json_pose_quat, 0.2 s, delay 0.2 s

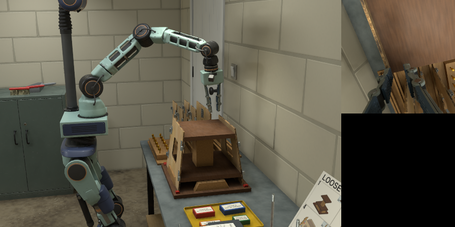R 607 -167 321, 10 8 -99, -99 2 -10, 26. Base. Camera 118 -1864 742, 16 96 -25, 99 -17 -2
{"arm": {"position": [0.607, -0.167, 0.321], "rotation": [0.065, -0.698, 0.713, -0.008], "gripper": 0.026}, "base": [0.000, 0.000, 0.000]}

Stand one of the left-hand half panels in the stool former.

{"arm": {"position": [0.574, -0.049, 0.325], "rotation": [0.065, -0.702, 0.708, 0.030], "gripper": 0.027}}
